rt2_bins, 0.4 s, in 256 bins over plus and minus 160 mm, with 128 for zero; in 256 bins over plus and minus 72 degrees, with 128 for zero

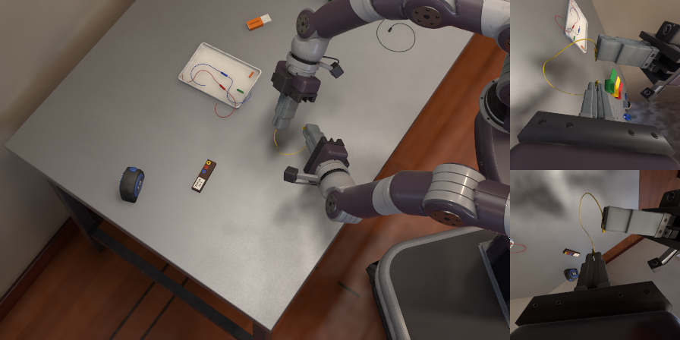R 498 -317 168, 43 49 -76, -36 86 35, 4. L 437 -291 142, 2 -93 -37, -46 -33 82, 4. Camera 726 368 1590, -9 -38 -92, -97 24 0

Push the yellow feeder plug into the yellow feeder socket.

0 128 128 128 128 128 128 255 141 113 129 121 137 138 255
